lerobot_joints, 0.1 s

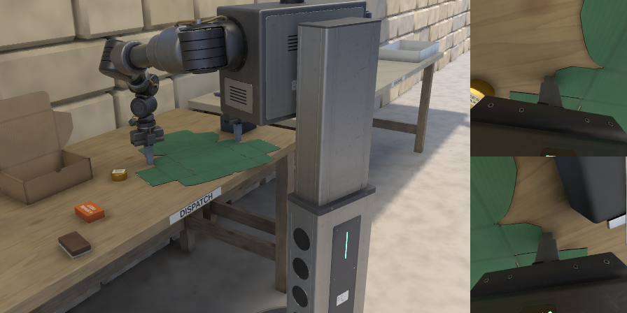R joints 85 14 -127 69 -54 9 -34, 584 -204 12, -2 -1 -100, 5 -100 1, 0. L joints 82 13 -119 64 -60 6 -40, 590 189 12, -2 1 -100, -8 -100 -1, 0. Torso joints 795. Base. Camera -861 831 645, 76 -53 -37, -58 -81 -3
{"right_j1.pos": 85.2, "right_j2.pos": 14.0, "right_j3.pos": -126.7, "right_j4.pos": 68.5, "right_j5.pos": -53.9, "right_j6.pos": 9.4, "right_j7.pos": -34.1, "right_grip.pos": 0, "left_j1.pos": 81.9, "left_j2.pos": 12.9, "left_j3.pos": -118.6, "left_j4.pos": 63.8, "left_j5.pos": -60.3, "left_j6.pos": 6.3, "left_j7.pos": -40.1, "left_grip.pos": 0, "t1.pos": 795.2, "forward.pos": 0.0, "left.pos": 0.0, "turn_left.pos": 0.0}

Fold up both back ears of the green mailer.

{"right_j1.pos": 85.5, "right_j2.pos": 15.2, "right_j3.pos": -125.9, "right_j4.pos": 71.7, "right_j5.pos": -52.6, "right_j6.pos": 6.0, "right_j7.pos": -32.7, "right_grip.pos": 0, "left_j1.pos": 82.1, "left_j2.pos": 13.9, "left_j3.pos": -118.1, "left_j4.pos": 66.8, "left_j5.pos": -59.2, "left_j6.pos": 3.6, "left_j7.pos": -39.0, "left_grip.pos": 0, "t1.pos": 794.9, "forward.pos": 0.0, "left.pos": 0.0, "turn_left.pos": 0.0}
